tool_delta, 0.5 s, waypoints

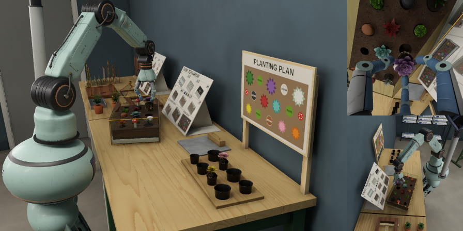R -146 458 1682, 0 100 0, 100 0 5, 53, tips 0 -34 146, 30 17 146, -30 17 146. Base. Camera 626, -1 32 95, 100 4 0

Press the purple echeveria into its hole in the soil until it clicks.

R508498519500501501485t500514496i482490493m518490494 B500500500
